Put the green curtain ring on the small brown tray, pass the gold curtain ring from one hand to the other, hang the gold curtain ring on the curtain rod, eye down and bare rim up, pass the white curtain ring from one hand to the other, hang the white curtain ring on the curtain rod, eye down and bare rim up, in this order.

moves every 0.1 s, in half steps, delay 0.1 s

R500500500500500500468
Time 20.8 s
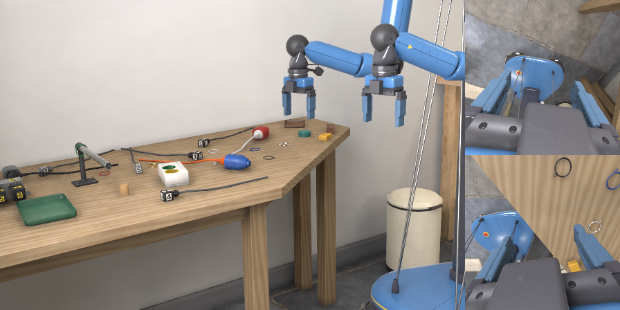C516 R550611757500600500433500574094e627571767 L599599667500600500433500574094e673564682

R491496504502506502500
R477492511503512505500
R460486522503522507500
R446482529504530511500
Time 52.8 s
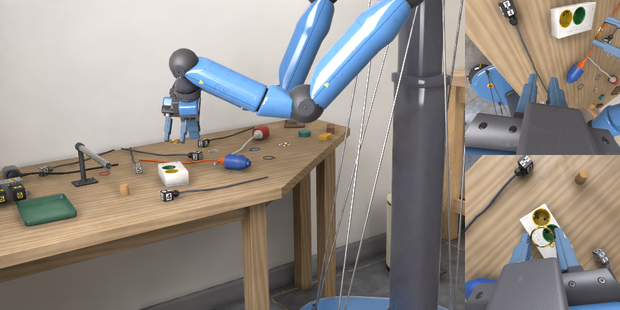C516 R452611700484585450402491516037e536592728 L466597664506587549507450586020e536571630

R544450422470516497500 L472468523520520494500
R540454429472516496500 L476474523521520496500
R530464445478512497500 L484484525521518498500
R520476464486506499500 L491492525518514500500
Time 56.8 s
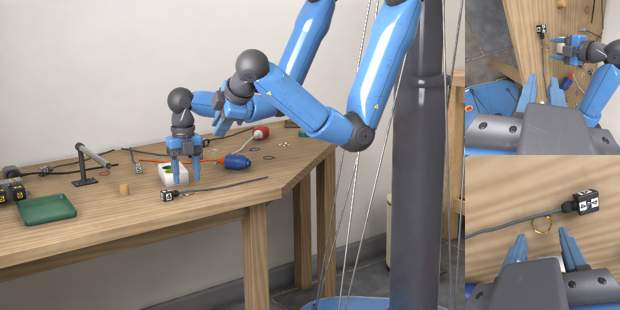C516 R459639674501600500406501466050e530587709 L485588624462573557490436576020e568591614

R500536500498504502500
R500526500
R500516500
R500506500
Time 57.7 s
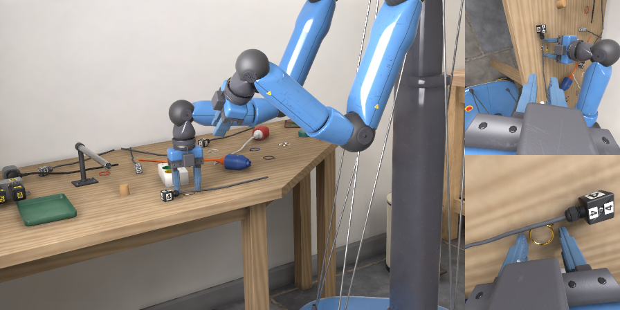C516 R459645674500600500405500468045e530588710 L485588624462573557490436576020e568591614

hold
hold
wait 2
R497480505500502500500
R492460510498506500500
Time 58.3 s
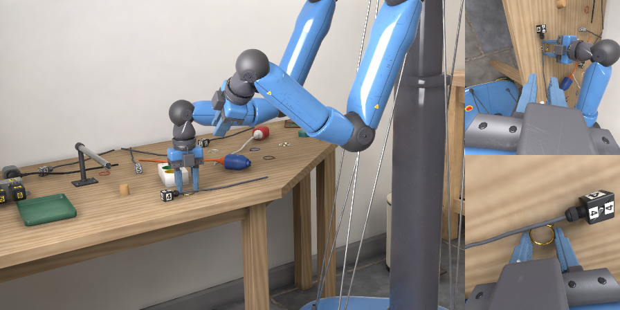C516 R459643674500600500405500469037e531588710 L485588624462573557490436576020e568591614

R492458507495516497500
R496466499493528494500
R497472493491534494500
R498476491489534494500
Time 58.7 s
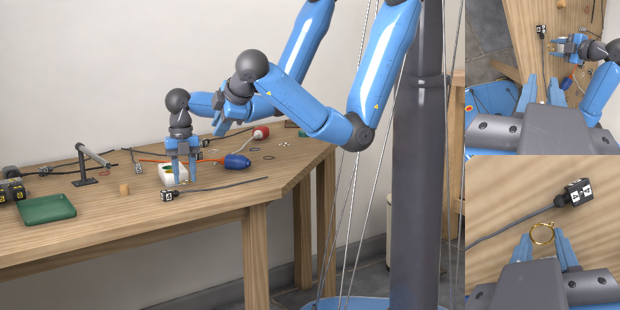C516 R458635674502600494401502487037e528587711 L485588624462573557490436576020e568591614

R498476491489534494500
R495476493491534494500
R495476493491534494500
R498476491490534492500
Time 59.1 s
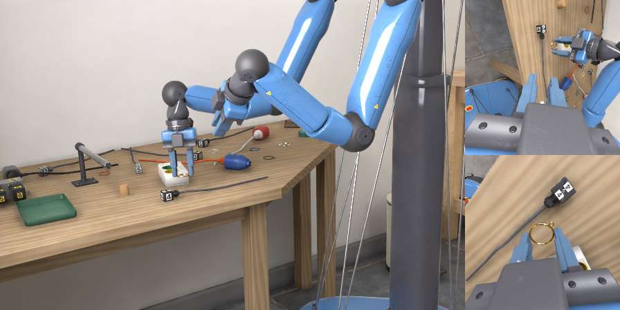C516 R457630672504599486401506513037e527586711 L485588624462573557490436576020e568591614

R498476491490532492500
R498476491492532490500
R498476491492532490500
R497476493492532490500
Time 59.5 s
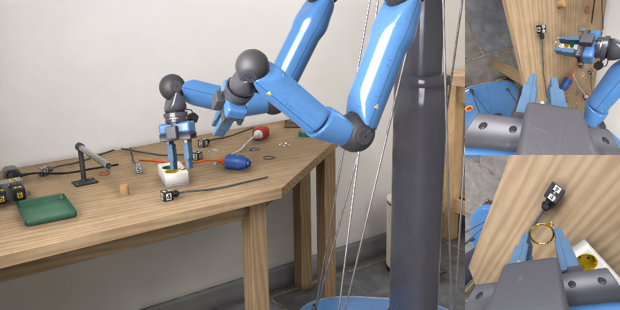C516 R456625670507597478408515536037e525586712 L485588624462573557490436576020e568591614

R497476493492534488500
R498476491492534488500
R498476491490532488500
R497474493491532486500
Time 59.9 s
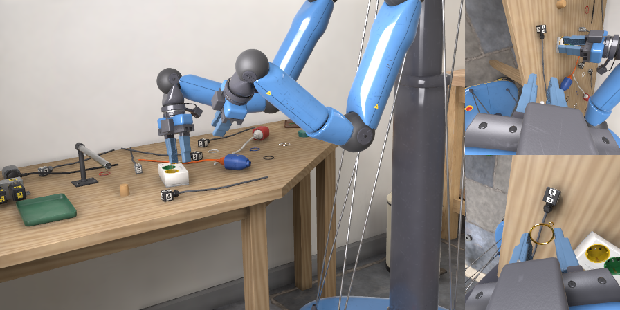C516 R456620669509595469422526557037e523585713 L485588624462573557490436576020e568591614

R497474493493532486500
R498476491493530486500
R498476491493530484500
R495476493493530484500
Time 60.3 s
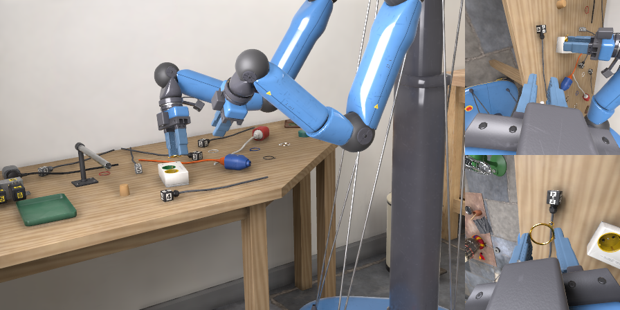C516 R455615667511592463438536570037e522584713 L485588624462573557490436576020e568591614

R495476493493530484500
R498476491494530482500
R498476491492530482500
R498476491492530482500
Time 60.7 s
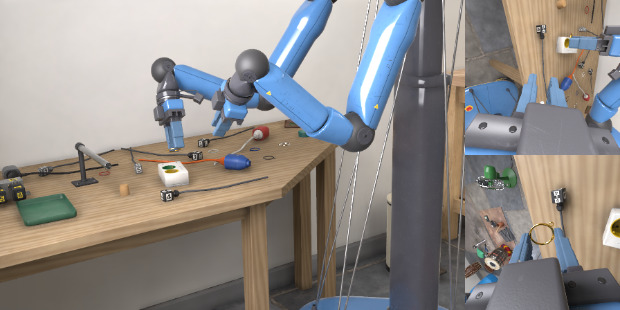C516 R454610665513589456462546580037e520583714 L485588624462573557490436576020e568591614

R497476493493528484500
R497478493495526485500
R499482496496520489500
R498488498497512493500
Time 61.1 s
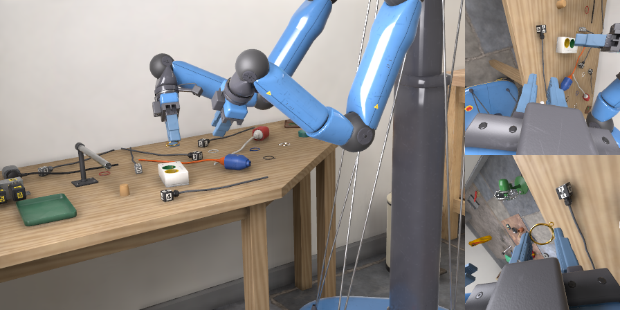C516 R454605664514585449485553584037e518582714 L485588624462573557490436576020e568591614

R498496498499506496500
hold
hold
R502498500
hold
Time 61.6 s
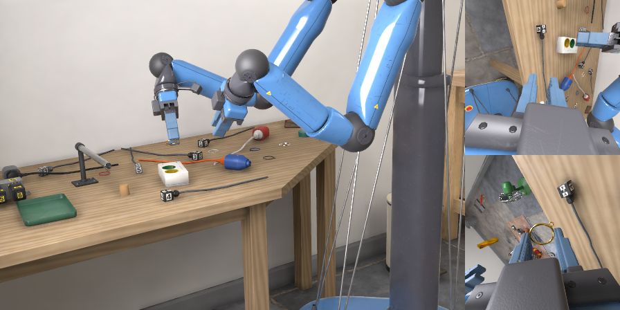C516 R454604663514584448490554584037e518582715 L485588624462573557490436576020e568591614

hold
B500501494
B501503484
B502506474
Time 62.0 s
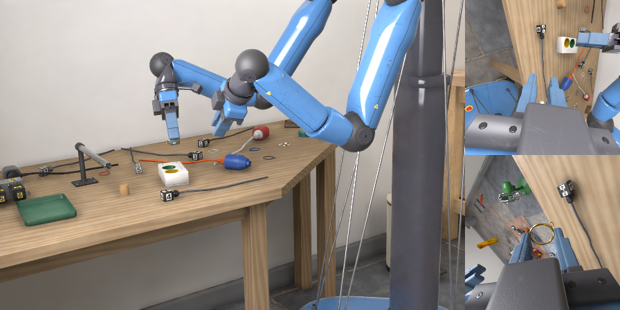C516 R454604665513584447491554584037e519582716 L484588625463573557491436576020e567591614

B502508464
B503509453
B504511444
B504513438
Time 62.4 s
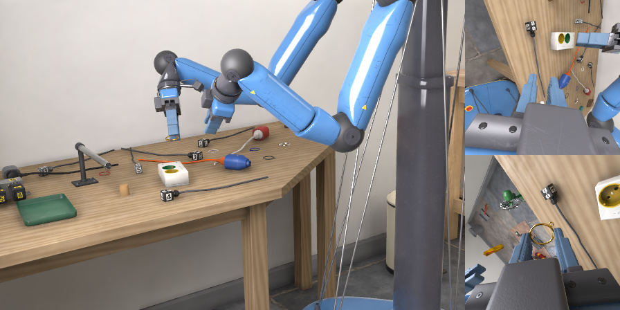C516 R452604680506584446501554584037e524582723 L478588636470573561501436577020e558591615

B504514431
B505514427
B506515424
B506515423
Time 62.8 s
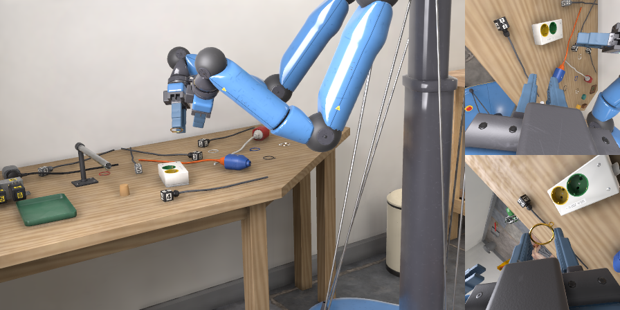C516 R455604705495584446519554582037e534582732 L470588657484573566517436575020e543591620

B505515423
B505515424
B505514428
B504513433
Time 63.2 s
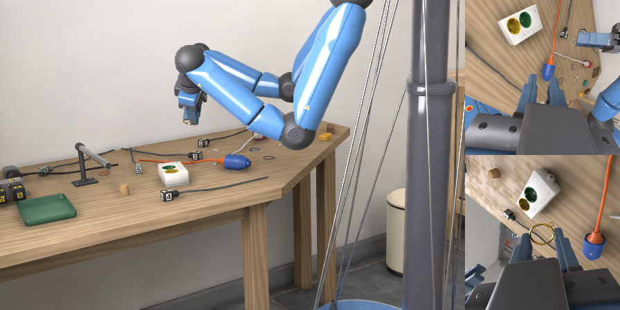C516 R464604732482584449538554575037e547582740 L467588682500573568534436569020e530591628

B504512441
B503511448
B503509457
B502506467
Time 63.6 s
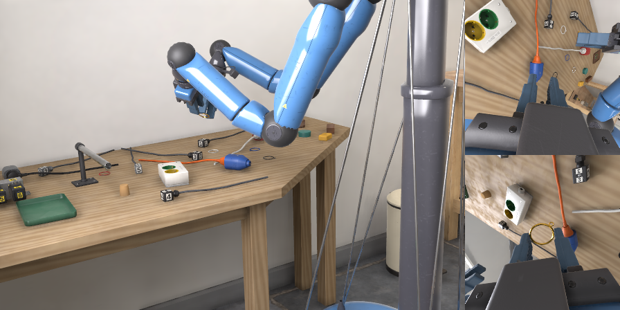C516 R474604751474584453550554567037e557582743 L469588700512573567546436562020e522591636

B501504478
B500502489
hold
hold
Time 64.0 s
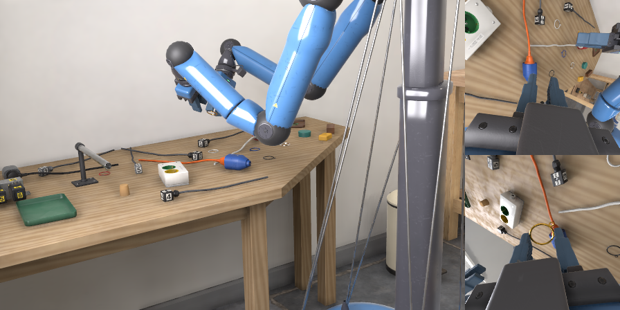C516 R478604756471584454554554564037e560582744 L470588706515573566549436559020e520591638

hold
hold
hold
R499498496 L500500498
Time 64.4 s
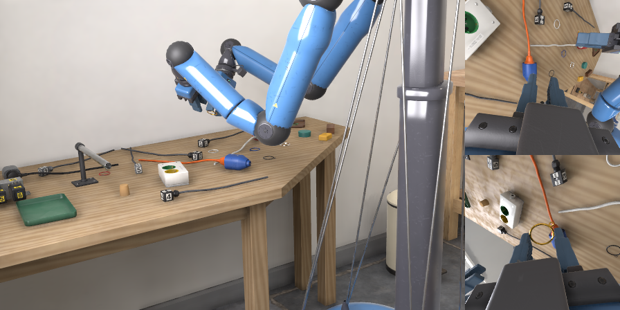C516 R478604756471584454554554565037e560582744 L470588706515573567549436559020e520591638

R493498476495504493500 L496498489500494500500
R484496449490510488500 L492498480502488500500
R476492425486514481500 L490500469502484500500
R472492406483516476500 L488500462502480500500
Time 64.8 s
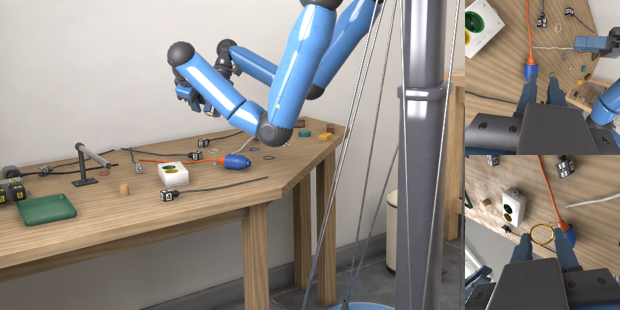C516 R475603746475583450563553557037e556581741 L469588702510572568544435562020e522592636

R469492399481518475500 L485500458502478500500
R467490400481520475500 L485500458502476500500
R467490400479520475500 L485500458502474500500
R469490401479518475500 L485500458502474500500
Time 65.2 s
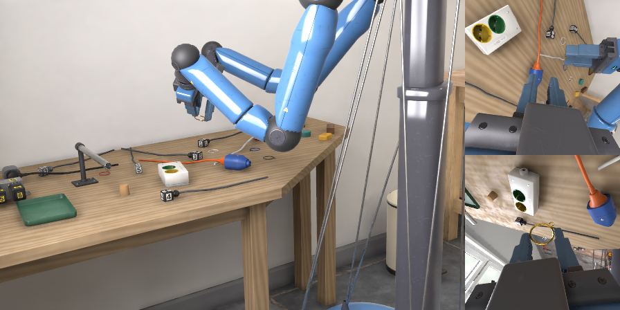C516 R467601724484579441580545539037e550578735 L465588693497571570532434568020e528594631

R469490401481518475500 L483502464502476500500
R467490399481518475500 L484506472502476500500
R468490405481518475500 L482510480502476500500
R472490414482518478500 L485512486502478500500
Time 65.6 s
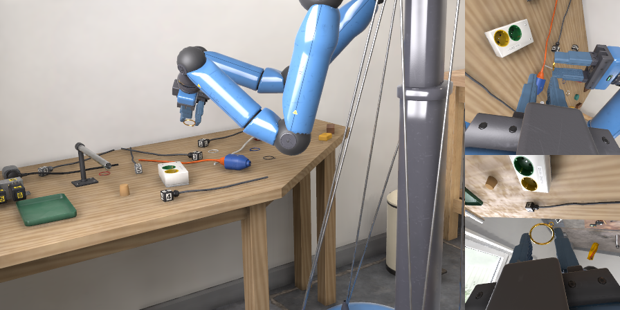C516 R460599702490573432592533522037e543574728 L462589686484570569519433572020e533596628

R479492436487514485500 L487512495502480502500
R485494458492508490500 L490512500502482502500
R492496480495504495500 L493510505504488501500
L496508507502492500500
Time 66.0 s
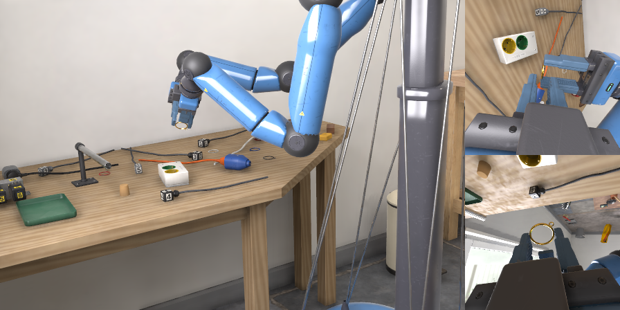C516 R457598691492569428596525513037e540572725 L459592685474569568511432573020e538596627

L497504505
L500502502500498500500
L500500500
hold
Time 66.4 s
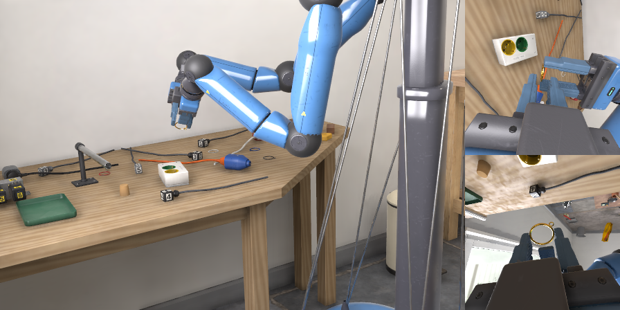C516 R457598691492568427596525513037e540572725 L459593686473569568509432573020e538596627

L500500502
L496508509
L494516517
L493520521
L494516517
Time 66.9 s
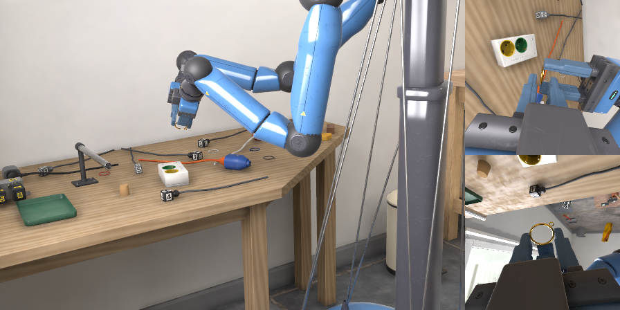C516 R457598691492568428596525513037e540572725 L458595689473569568509432573020e538596627

L496510509
hold
hold
L502498498500500500480
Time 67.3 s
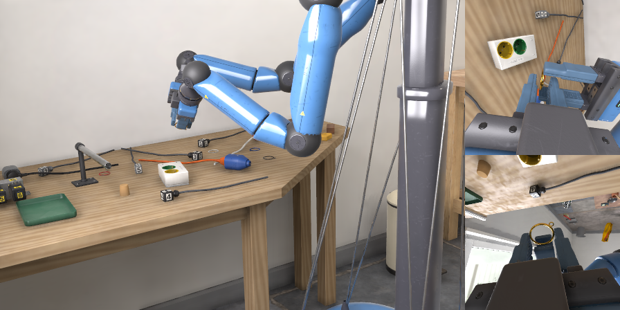C516 R457598691492568428596525513037e540572725 L457597691473569568509432573020e538596628

hold
L500500500
hold
hold
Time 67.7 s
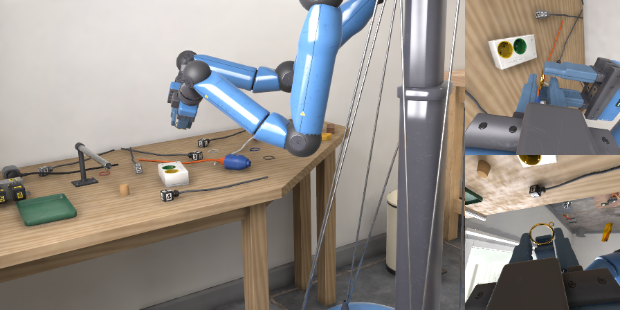C516 R457598691492568428596525513037e540572725 L457597691473569568509432573007e538596628

hold
hold
hold
R500500500500500500517
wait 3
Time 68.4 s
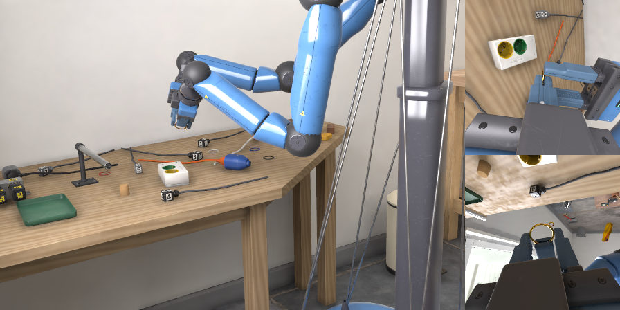C516 R456598691491568427596526513037e540572725 L457597691473569568509432573002e538596628

hold
hold
hold
hold
R502490509
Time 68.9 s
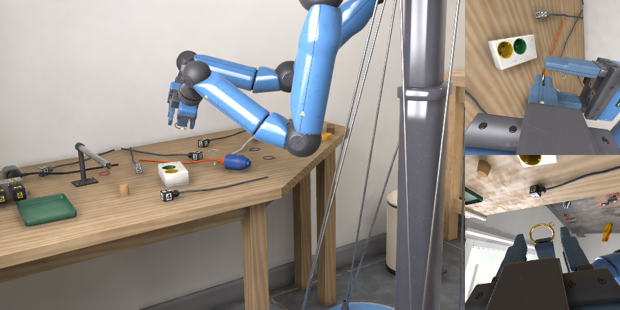C516 R456598691492568427596526513054e540572725 L457597691473569568509432573002e538596628

R505474526
R507474551505504497500
R511494578512510492500
R516518594517514487500 L495502495498496502500
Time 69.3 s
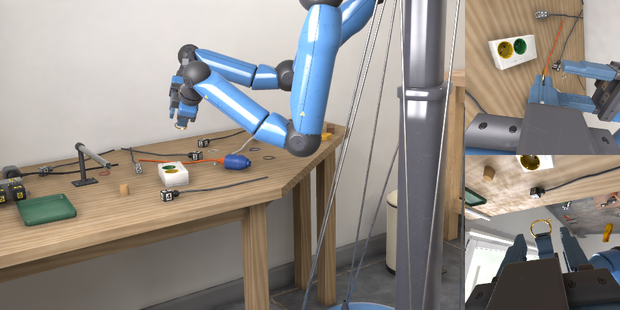C516 R458595702491572431597523510054e540571729 L457597691473569568509432573002e538596628

R518538596522518484500 L485506484491492502500
R518548596524520483500 L473512474485486505500
R517550598526520483500 L462518461478480507500
R519550598526520483500 L457520456476478507500
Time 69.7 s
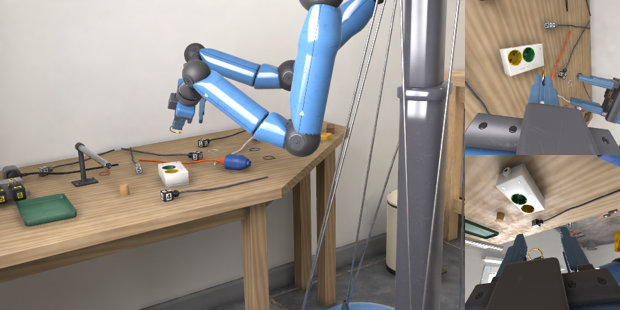C516 R462604724491584446600510499054e542572735 L451600685464574557504440580002e537596628

R520550596526520483500 L457518454474476507500
R518548596526520485500 L457518452474476509500
R517548598525522487500 L457518452474476509500
R519548598525524489500 L457518452474476509500
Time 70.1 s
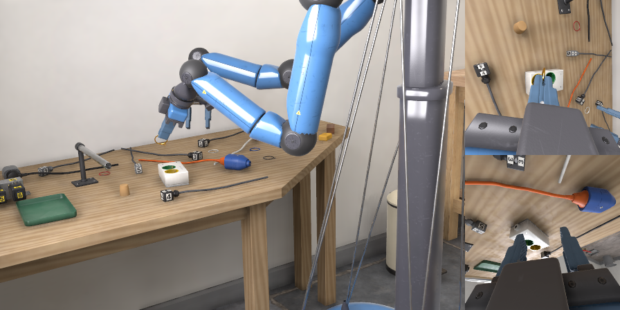C516 R466615746494593463599500483054e544572739 L441604675452581534491457590002e535596629

R519548598527524490500 L457518454473476510500
R517548598527524490500 L457518454475476511500
R517546598526524491500 L457516452476476509500
R518544596526522493500 L457516452476476509500
